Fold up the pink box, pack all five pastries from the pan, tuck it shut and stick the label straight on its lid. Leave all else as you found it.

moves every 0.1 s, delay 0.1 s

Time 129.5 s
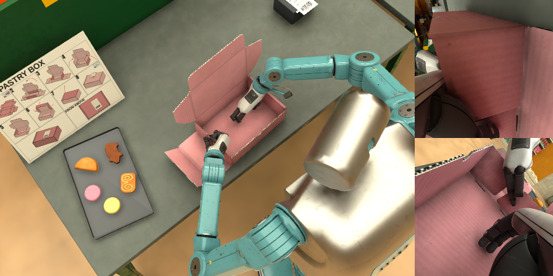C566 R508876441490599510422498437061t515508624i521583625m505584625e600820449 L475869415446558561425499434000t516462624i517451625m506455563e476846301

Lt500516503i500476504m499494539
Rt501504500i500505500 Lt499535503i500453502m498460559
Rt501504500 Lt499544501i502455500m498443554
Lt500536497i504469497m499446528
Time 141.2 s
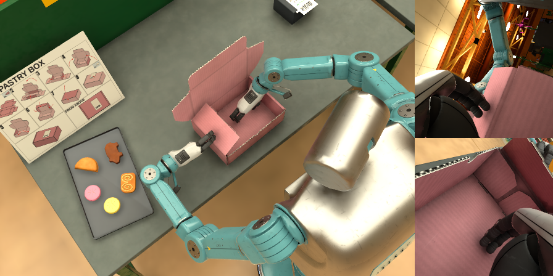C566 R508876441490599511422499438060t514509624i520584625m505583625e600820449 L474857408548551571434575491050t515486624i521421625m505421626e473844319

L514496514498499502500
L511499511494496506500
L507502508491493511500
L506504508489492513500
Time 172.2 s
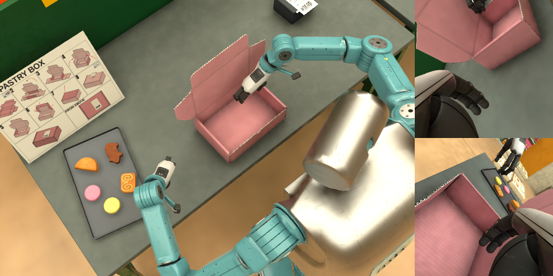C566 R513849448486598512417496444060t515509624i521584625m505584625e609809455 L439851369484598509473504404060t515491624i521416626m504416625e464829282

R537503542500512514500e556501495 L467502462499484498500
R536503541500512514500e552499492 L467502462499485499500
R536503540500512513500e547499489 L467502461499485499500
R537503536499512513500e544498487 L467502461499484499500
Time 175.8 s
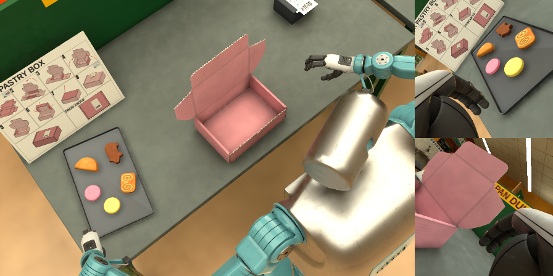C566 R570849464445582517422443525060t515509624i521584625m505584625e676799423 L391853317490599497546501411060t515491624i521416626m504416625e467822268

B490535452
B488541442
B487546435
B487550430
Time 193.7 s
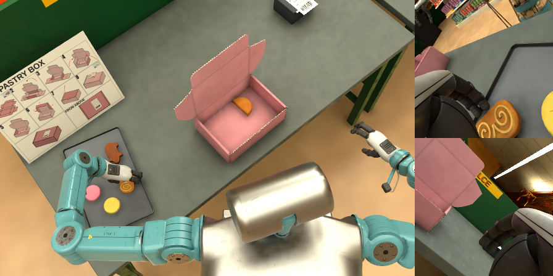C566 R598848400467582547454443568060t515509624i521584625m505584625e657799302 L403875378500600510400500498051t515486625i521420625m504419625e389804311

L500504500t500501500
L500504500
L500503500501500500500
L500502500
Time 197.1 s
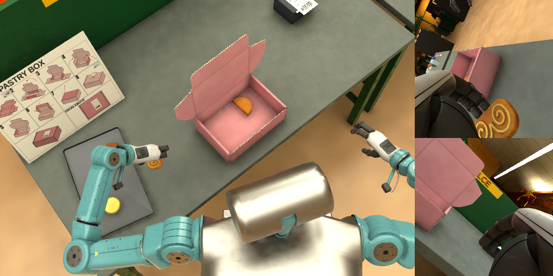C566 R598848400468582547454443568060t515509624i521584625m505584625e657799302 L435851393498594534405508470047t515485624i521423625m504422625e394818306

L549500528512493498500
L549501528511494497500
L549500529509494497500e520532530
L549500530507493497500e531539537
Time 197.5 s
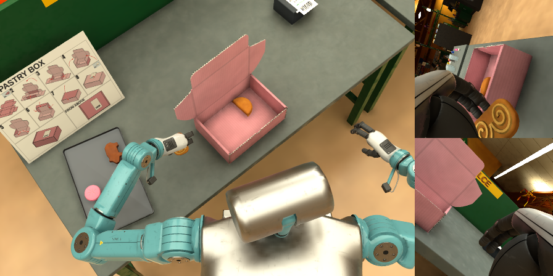C566 R598848400468582547454443568060t515509624i521584625m505584625e657799302 L453850403497589545408515464047t515485624i521423625m504422625e396822313

L548499533502493498500e538537545
L545498536496492498500e543529554
L542497537491492498500
L539498537487492498500
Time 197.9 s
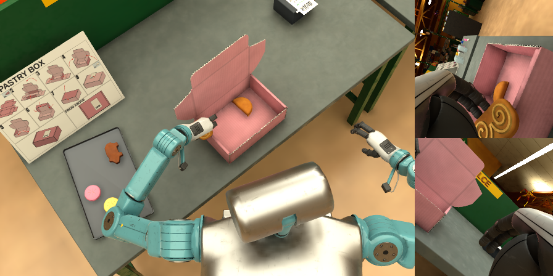C566 R598848400468582547454443568060t515509624i521584625m505584625e657799302 L475850419494591542414517451047t515485624i521423625m504422625e417838337

L535497537484492498500
L532497536482492498500
L529503533483492498500
L524514529486493498500t502486498i499509499
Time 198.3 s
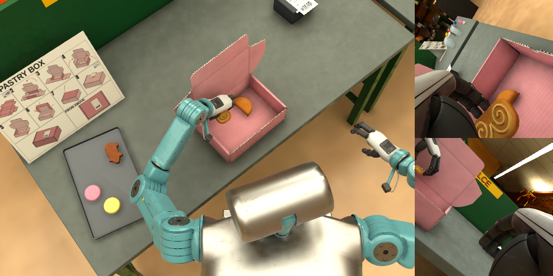C566 R598848400468582547454443568060t515509624i521584625m505584625e657799302 L488849431493598520420506440047t515485624i521423625m504422625e431836355

L515528521490496499500
L505541512496498499500
L499548505
L498548501
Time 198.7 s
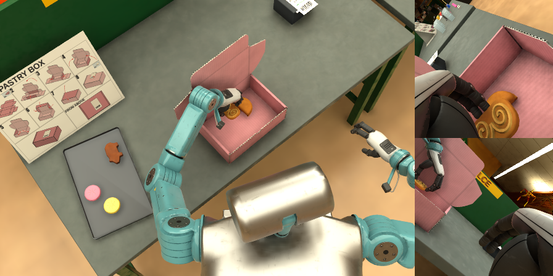C566 R598848400468582547453443568060t515509624i521584625m505584625e657799302 L493865438493600507424500435047t516485624i521423625m504423625e442836361

L499538499
L499524499
L499512500
L500505500t500486498
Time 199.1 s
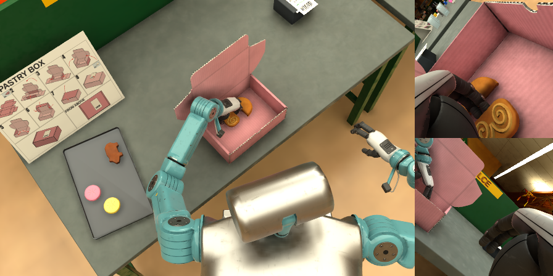C566 R598848400467582547454443568060t515509624i521584625m505584625e657799302 L493876438493599508424500435047t516485624i521423625m504423625e443839358

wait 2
Lt500493499i500504499m500503499
Lt501500500i501500500m500501500
Lt500501500i500499500m500499500
Lt500501500i500498500m500498500
Lt500501500i500497500m500497500
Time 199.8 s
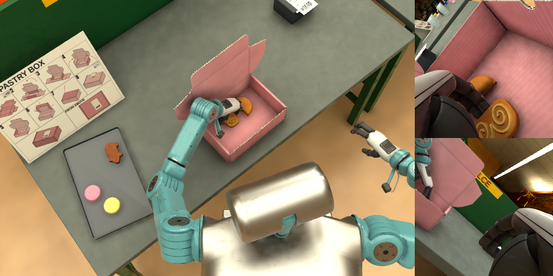C566 R598848400467582547454443568060t515509624i521584625m505584625e657799302 L493876438494599508424500435050t516487624i521422625m504422625e443839358

Lt500502500i500496500m500496500
Lt500505500i500493500m500494500
Lt499504500i500492500
hold
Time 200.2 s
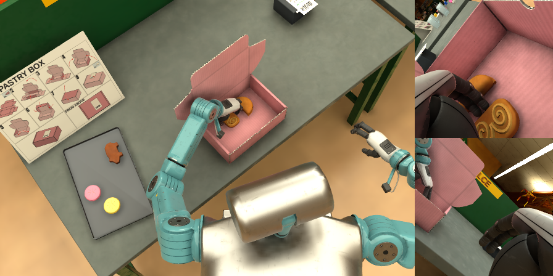C566 R598848400467582547454443568060t515509624i521584625m505584625e657799302 L493876438494599508424500435060t516491624i521416625m504416625e443839358

Li500496500
hold
Li501499500
L500499500i501500500
Li501501500
L501490500t500499500i500502500
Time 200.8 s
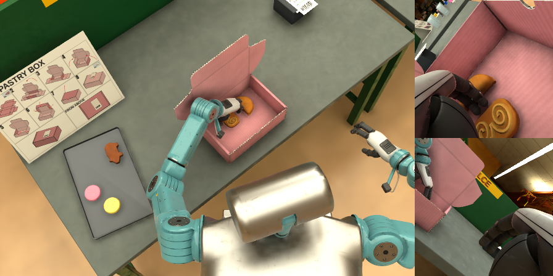C566 R598848400467582547454443568060t515509624i521584625m505584625e657799302 L493876438493599508424500435063t515492624i521412625m504415625e443839358

L502476498i499502500
L503465497i499502500
L503463496
L503463497i500501500
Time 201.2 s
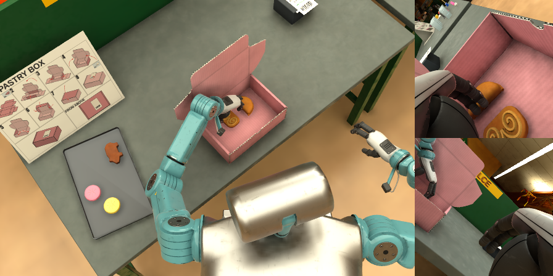C566 R598848400467582547454443568060t515509624i521584625m505584625e657799302 L494866437493599509424501435061t515491624i521415625m504415625e442836361

L502463497
L502470497
L501485498
hold
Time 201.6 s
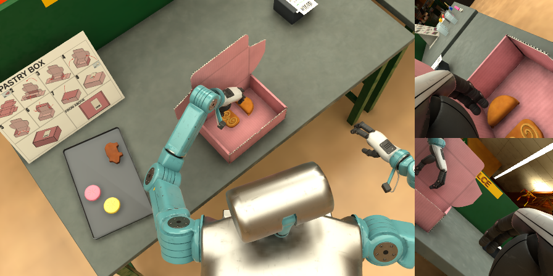C566 R598848400467582547454443568060t515509624i521584625m505584625e657799302 L495852436493599509424500435061t515491624i521415625m504415625e442833364

hold
L484499485497497500500t500503500i500497500m500497500
L467498469495494500500t500508500i500492500m500491500
L459497461495493500500t500509500i500492500
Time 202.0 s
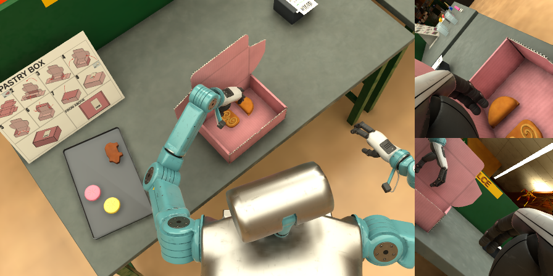C566 R598849400467582547454443568060t515509624i521584625m505584625e657799302 L490852432493600506426499433064t515492624i521414625m504414625e436834360

L459497461495493500500t500506500
L460497461494493500500
L459498461494493500500e470502469
L459498461494493500500e471500467
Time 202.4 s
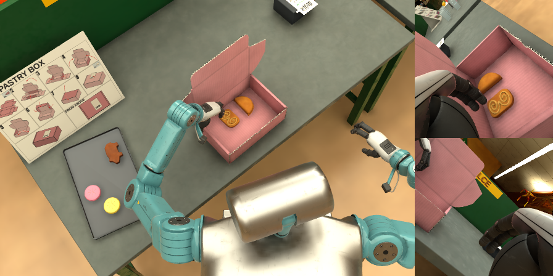C566 R598848400467582547454443568060t515509624i521584625m505584625e657799302 L473850416493600498433494426078t515500625i521407625m504406625e422836347

L459497461493493500500e471497466
L459497461493493501500
L459498461494493501500
L459498461494493500500
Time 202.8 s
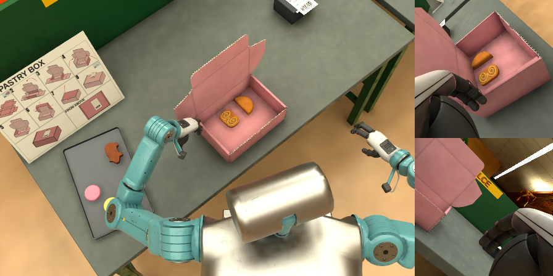C566 R598848400467582547454443568060t515509624i521584625m505584625e657799302 L455849399493599489441487420078t515500625i521407625m504406625e409834332

L459497461494493500500e479489457
L458498461494492500500e485492455
L458499462495492500500e491496454
L457502465498491500500e500503454
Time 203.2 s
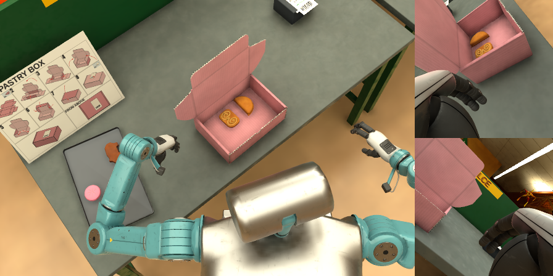C566 R598848400467582547454443568060t515509624i521584625m505584625e657799302 L440848385495598483449482416078t515500625i521407625m504406625e403831318

L455504467500489500500e509509455
L453506469503488501500
L453509471505487501500
L452511472507486501500
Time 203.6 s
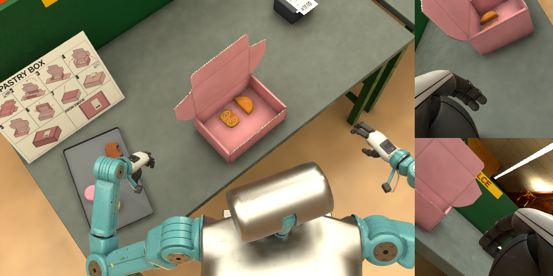C566 R598848400467582547454443568060t515509624i521584625m505584625e657799302 L421849372498599483462484409078t515500625i521407625m504406625e406834298

L451513474508485501500
L451515474508484501500
L455518476508485501500
L469526483506490501500
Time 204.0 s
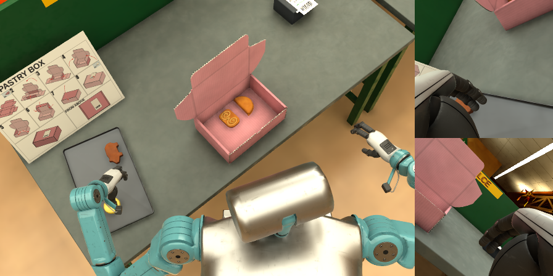C566 R598848400467582547454443568060t515509624i521584625m505584625e657799302 L401854362501600494482495402078t515500625i521407625m504406625e416840284

L483532491503495501500
L493524496
L498510499500499501500
hold
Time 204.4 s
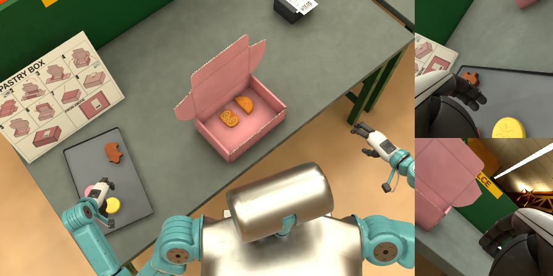C566 R598848400467582547454443568060t515509624i521584625m505584625e657799302 L392865357501600500491500400078t515500625i521407625m504406625e424843279

hold
L502511500t500498500i500504500m500503500
L503521501t500496500i500505500m500505500
L502524501t500496500
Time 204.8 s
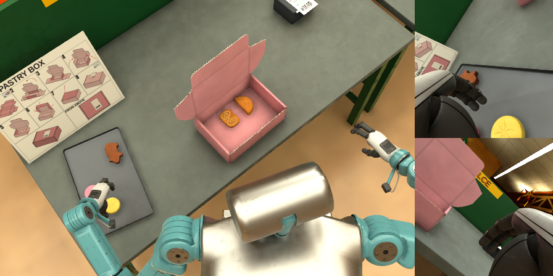C566 R598848400467582547454443568060t515509624i521584625m505584625e657799302 L392867358500600500492500400078t515500625i521407625m504407625e425844279

L500521501t500499500i500501500m501500500e509506502
L500515500t500495500i500504500m500502500e507505502
L500508500t500498500i500501500m500501500e504503501
L500503500t500497500i500503500m500502500
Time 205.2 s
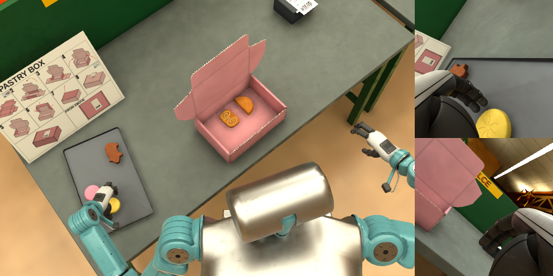C566 R598848400468582547454443568060t515509624i521584625m505584625e657799302 L393876358500600500492500400070t515496625i521412625m504410625e428846279

L500501500t499500500i500499500
Lt500501500
Lt500501500
hold
Lt500496500i500506500m500505500
hold
Lt500496500m500505500
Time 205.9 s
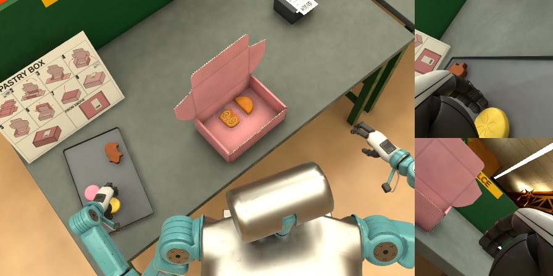C566 R598848400467582547454443568060t515509624i521584625m505584625e657799302 L393876358500600500492500400063t515493625i521416625m504414625e429846279

Lt500496500i500505500m500505500
Lt500496500i500505500m500505500
Lt500496500i500505500m500505500
Lt500496500i500505500m500505500
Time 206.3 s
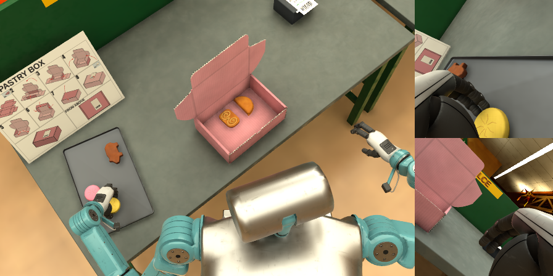C566 R598848400467582547454443568060t515509624i521584625m505584625e657799302 L393876358500600500492500400055t515490625i521421625m504419625e429846279

Lt500501500i501500500m500505500
Lt500498500i500501500m500499500
Lt500492500i500504500m500501500
Lt501486499i500507499m500502499
Lt501486498i500508499m500504499
Lt501486498i500510499m500506499
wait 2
L500490500
L500478500
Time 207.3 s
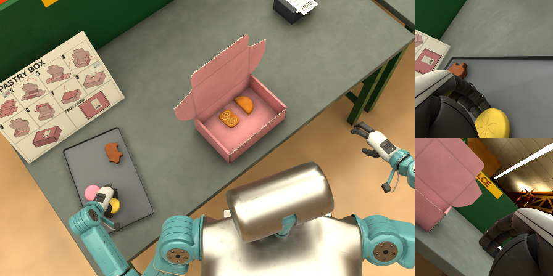C566 R598848400467582547454443568060t515509624i521584625m505584625e657799302 L393876358500600500492500400049t515487624i522424626m504422625e429846279

L502463502499500500500
L507456505498499500500
L519459515495497500500
L532468525492495501500
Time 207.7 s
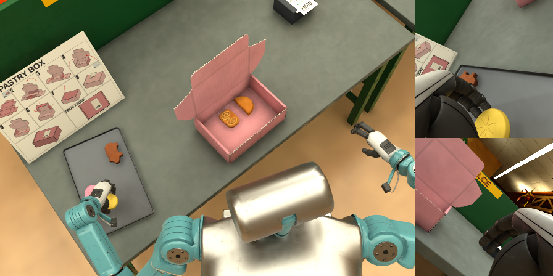C566 R598848400467582547454443568060t515509624i521584625m505584625e657799302 L395861359500600498493498400049t515487624i522424626m504423625e420842282

L540475531490494501500e473493534
L542478533490493501500e466484539
L542479534490493501500e454465539
L541481532491493501500e449448542
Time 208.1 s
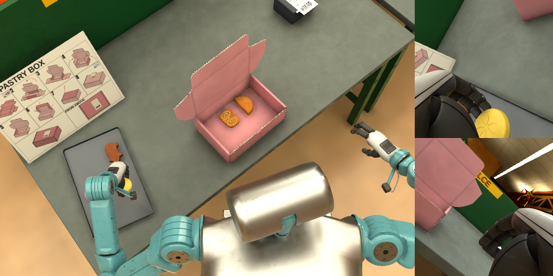C566 R598848400468582547454443568060t515509624i521584625m505584625e657799302 L409851370498599486501486401049t515487624i522424626m504423625e411838293

L534485525492494500500e461451541
L527488520494495499500e473455537
L524489518495496499500e478452534
L523490516495496499500e484453534
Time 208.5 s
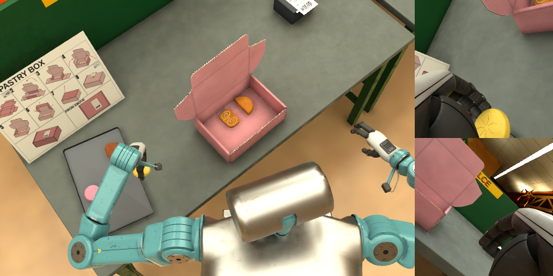C566 R598848400468582547454443568060t515509624i521584625m505584625e657799302 L425844381498596472511473404049t515487624i522424626m504423625e392812314

L521491513496496500500e495475533
L520492512497495500500e507504534
L521492512497496500500e514519536
L521492512496496500500
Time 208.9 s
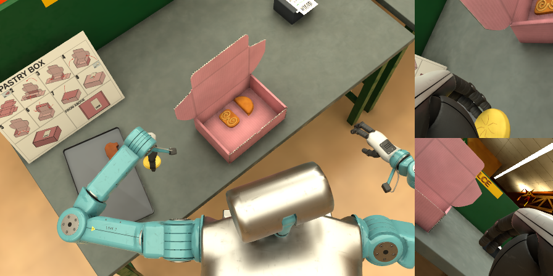C566 R598848400468582547454443568060t515509624i521584625m505584625e657799302 L433840385498594467517468407049t515487624i522424626m504423625e392808325

L526491511496495501500e520512541
L533489510496493502500e516492544
L537489509496491504500e512471545
L542492511498488504500e516464546
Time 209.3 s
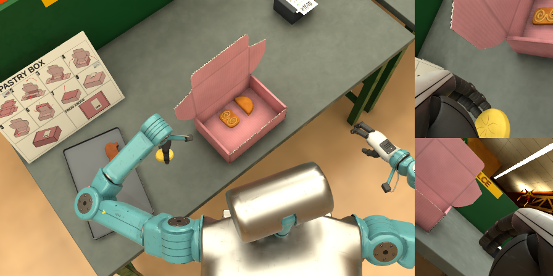C566 R598848400468582547454443568060t515509624i521584625m505584625e657799302 L444836389500592461524463410049t515487624i522424626m504423625e399811342

L547495515501486505500e524465548
L546502522506486504500e529472544
L540510529511487504500e530480536
L534516534514489503500e528484529
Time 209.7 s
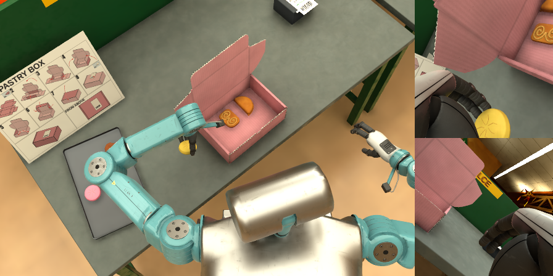C566 R598848400468582547454443568060t515509624i521584625m505584625e657799302 L463835395500593463543466416049t515487624i522424626m504423625e409797362

L531518537516490502500e528485525
L529520538517490501500e530486523
L528522537517491501500e532495521
L523528533515493501500e530509516
